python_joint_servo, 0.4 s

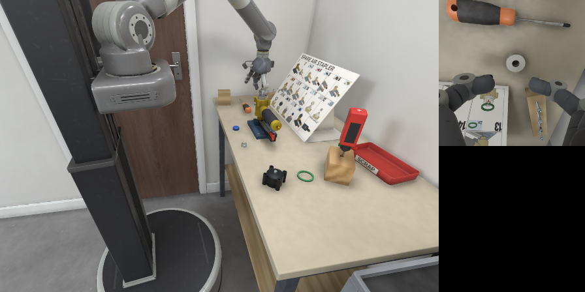R joints -42 60 -17 73 8 57 -84, 634 364 904, 0 4 -100, 6 100 4, 45, tips 0 -35 158, 30 125 157, 0 33 160, -30 125 157. Torso joints 859. Base. Camera 121 -681 1295, 22 81 -54, 96 -27 -1
arm.servo_j([-0.730, 1.052, -0.305, 1.267, 0.135, 1.001, -1.469])
arm.gripper.move(0.045)
arm.move_thumb(0.000, -0.035, 0.158)
arm.move_index(0.030, 0.125, 0.157)
arm.move_middle(0.000, 0.033, 0.160)
arm.move_ring(-0.030, 0.125, 0.157)
torso.move(0.859)
base.move(0.000, 0.000, 0.000)

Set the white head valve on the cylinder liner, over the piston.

arm.servo_j([-0.723, 1.085, -0.284, 1.215, 0.118, 1.009, -1.507])
arm.move_thumb(0.000, -0.035, 0.159)
base.move(0.000, 0.000, -0.001)
